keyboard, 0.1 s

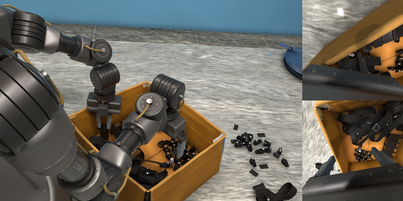R 111 847 819, 7 100 7, -74 0 68, 110. L -82 966 1005, 0 100 0, 100 0 -9, 21. Camera 1064, 5 64 76, 100 -8 0

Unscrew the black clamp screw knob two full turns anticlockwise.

L> e12
